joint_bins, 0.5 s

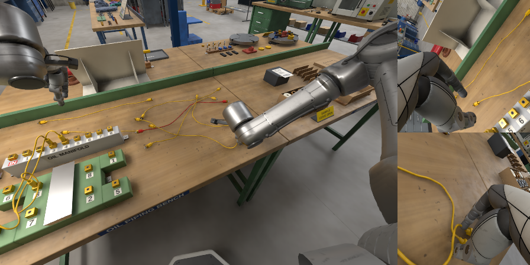R joints 94 59 -120 130 50 -83 134, 561 -268 19, -10 -14 -98, 80 -60 0, 15, tips 15 30 134, 16 74 136, 7 46 78, -11 43 71. L joints 108 80 -104 124 65 -78 74, 625 354 253, -6 30 -95, -98 -18 0, 16, tips 15 -28 134, 16 -73 135, 7 -47 80, -11 -43 71. Torso joints 687. Base. Head -9 46. Camera 135 -12 537, 69 -11 -72, -15 -99 0

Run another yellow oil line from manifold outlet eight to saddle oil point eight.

141 134 130 134 140 126 122 43 128 128 128 128 128 128 128 129 130 128 128 128 128 128 128 128 129 128 128 39 128 128 128 128 128 128 128 128 128 128 128 128 127 128 128 128 128 128
